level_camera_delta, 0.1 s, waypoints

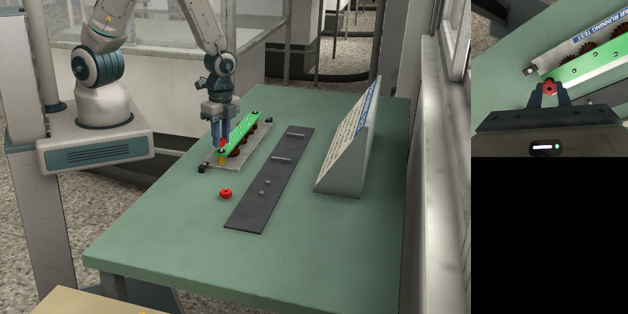R -43 548 1255, -1 100 0, 67 0 74, 27. Base. Camera 632, 0 43 90, 100 0 0

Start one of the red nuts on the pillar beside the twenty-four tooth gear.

R500501500500500500490 B500500500
